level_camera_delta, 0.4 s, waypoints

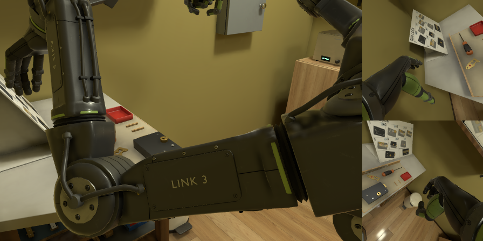R 63 101 848, 0 100 0, -84 0 55, 12, tips 17 28 106, 18 66 107, 6 44 75, -10 40 66, -21 39 59. L -241 205 519, 0 100 0, 84 0 -55, 96, tips 15 12 123, 21 -106 124, 4 -106 125, -13 -107 122, -28 -104 102. Base. Camera 470, 1 44 90, 100 -2 0

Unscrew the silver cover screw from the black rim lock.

R501500500500500500501t500500500i500500500m500500500r500500500l499500500 L501499500500500500500 B493407624
